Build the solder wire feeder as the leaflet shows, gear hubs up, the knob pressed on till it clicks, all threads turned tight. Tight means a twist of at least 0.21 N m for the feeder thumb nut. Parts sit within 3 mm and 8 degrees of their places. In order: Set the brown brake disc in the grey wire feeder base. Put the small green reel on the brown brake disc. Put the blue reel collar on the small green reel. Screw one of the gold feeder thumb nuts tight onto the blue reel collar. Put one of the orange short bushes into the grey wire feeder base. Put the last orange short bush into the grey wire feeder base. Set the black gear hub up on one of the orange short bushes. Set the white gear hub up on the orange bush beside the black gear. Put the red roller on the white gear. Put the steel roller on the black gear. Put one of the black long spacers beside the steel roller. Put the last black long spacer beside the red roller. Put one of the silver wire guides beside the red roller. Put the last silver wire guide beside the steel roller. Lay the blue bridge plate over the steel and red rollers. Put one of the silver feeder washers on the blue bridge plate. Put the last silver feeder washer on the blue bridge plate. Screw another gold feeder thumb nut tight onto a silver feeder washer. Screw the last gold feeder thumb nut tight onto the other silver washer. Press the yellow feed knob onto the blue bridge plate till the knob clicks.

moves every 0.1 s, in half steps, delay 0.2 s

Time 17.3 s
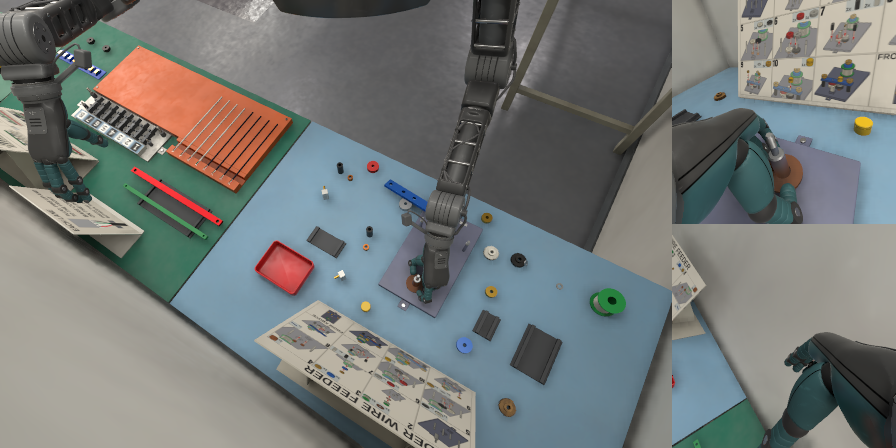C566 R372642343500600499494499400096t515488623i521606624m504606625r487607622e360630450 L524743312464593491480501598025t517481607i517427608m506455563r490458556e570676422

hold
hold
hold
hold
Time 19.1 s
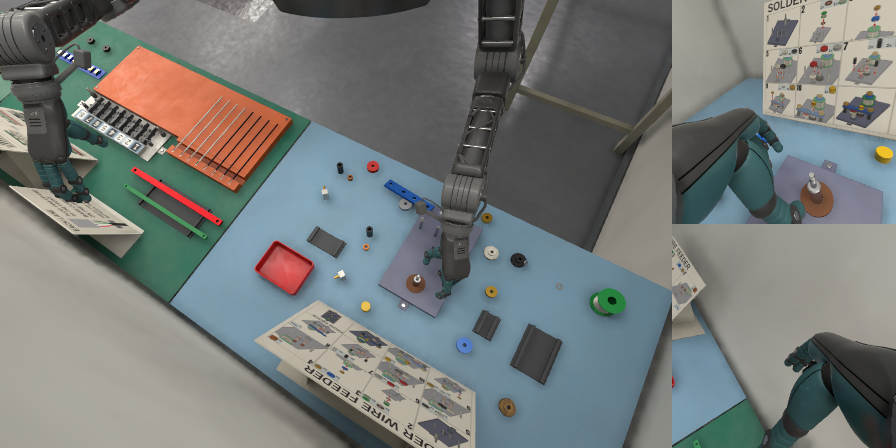C566 R372642343500600499494499400096t515488623i521606624m504606625r487607622e360630450 L538724311470595490472501596045t514494621i515412622m506456573r490460565e578674424

L619500484505484488500
L617502484505484488500
L617502484504484490500
L617502486504484490500
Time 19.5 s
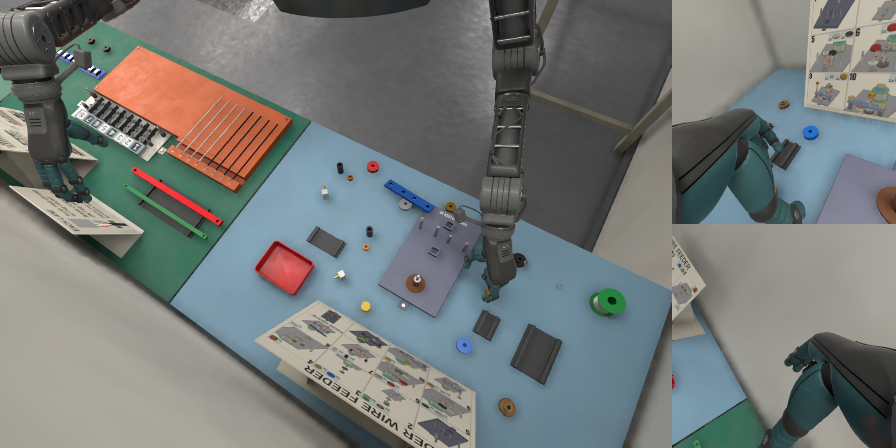C566 R372642343500600499494499400096t515488623i521606624m504606625r487607622e360630450 L562724307478597491462500592045t514494621i515412622m506457574r490460566e586671423

L619502486505484488500
L617502486507484488500
L617502484506484490500e533482474
L619502484506484490500e531480471
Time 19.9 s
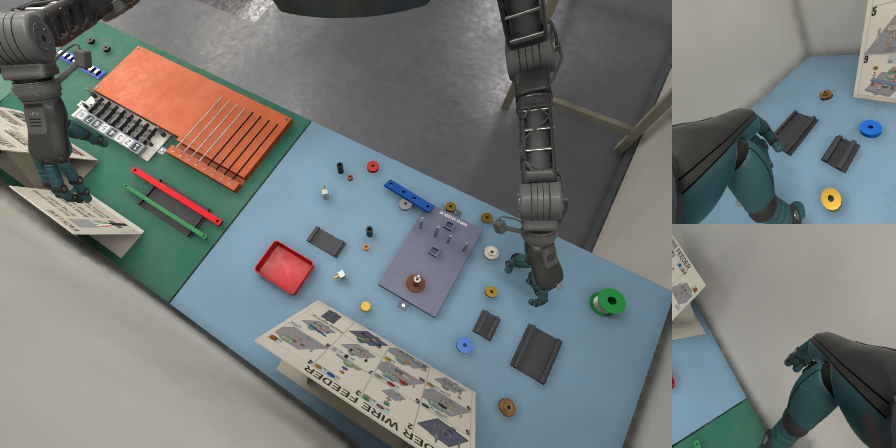C566 R372642343500600499494499400096t515488623i521606624m504606625r487607622e360630450 L589725304487599492451500587045t514494621i515412622m506457574r490460566e592669419

L619502484506484490500e528480467
L615504484506484490500e524482465
L613506485506484490500e520482461
L603512487506484492500e514484461
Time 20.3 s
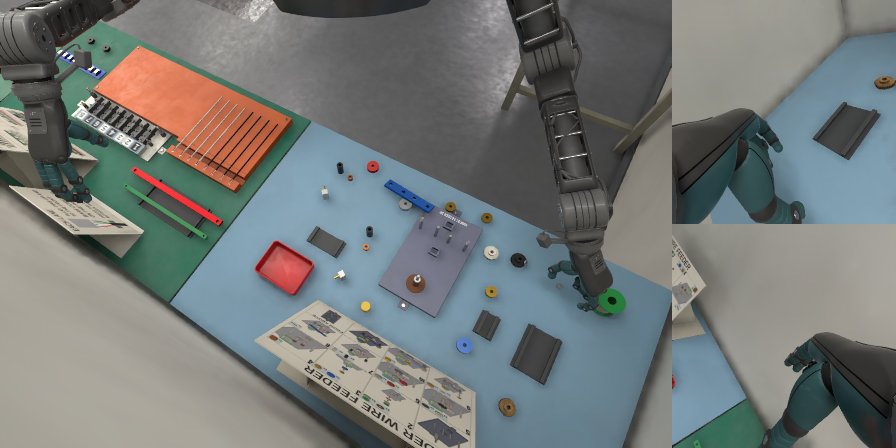C566 R372642343500600499494499400096t515488623i521606624m504606625r487607622e360630450 L613726301494600496441500581045t514494621i515412622m506457574r490460566e598665413

L587518488504486492500e508484460
L559526491504490494500e502490468
L536526496502494496500
L516518499
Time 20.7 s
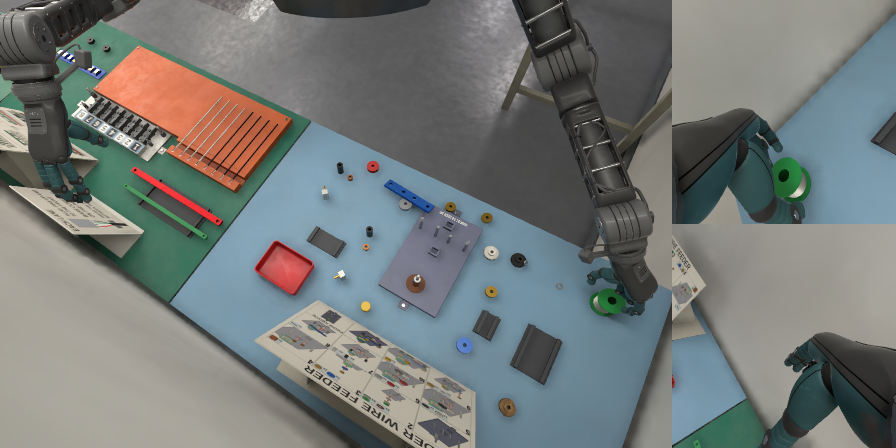C566 R372642343500600499494499400096t515488623i521606624m504606625r487607622e360630450 L631729298499600499434499575045t514494621i515412622m506457574r490460566e600661405

L504508500500498498500
hold
hold
hold
